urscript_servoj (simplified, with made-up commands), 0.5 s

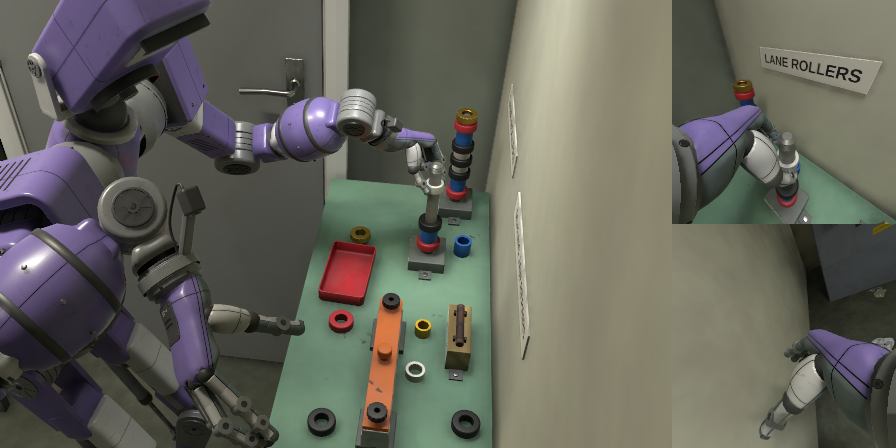R joints 42 94 14 144 64 -106 162, 397 -376 1258, 85 7 -52, -7 -97 -25, 96, tips 15 -12 123, 21 106 124, 4 106 125, -13 107 122. L joints 35 36 0 114 15 -83 77, 541 345 981, 44 -29 -85, -55 -83 0, 19, tips 15 -23 124, 15 -69 125, 6 -44 66, -10 -42 59. Torso joints 472. Base. Camera 519 -823 1852, -11 75 -65, 99 15 0
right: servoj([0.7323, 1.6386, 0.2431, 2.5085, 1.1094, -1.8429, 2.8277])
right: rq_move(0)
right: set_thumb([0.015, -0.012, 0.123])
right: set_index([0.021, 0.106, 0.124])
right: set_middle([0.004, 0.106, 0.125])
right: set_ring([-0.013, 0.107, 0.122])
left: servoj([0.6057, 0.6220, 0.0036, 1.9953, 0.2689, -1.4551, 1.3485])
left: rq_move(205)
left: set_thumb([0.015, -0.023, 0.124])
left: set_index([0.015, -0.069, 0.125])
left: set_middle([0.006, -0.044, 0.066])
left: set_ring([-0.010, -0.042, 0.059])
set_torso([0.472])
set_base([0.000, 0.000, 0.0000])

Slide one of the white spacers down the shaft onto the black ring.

left: servoj([0.4916, 0.5582, -0.0152, 1.8849, 0.1758, -1.2426, 1.3572])
left: rq_move(244)
left: set_thumb([0.015, -0.028, 0.124])
left: set_index([0.015, -0.063, 0.124])
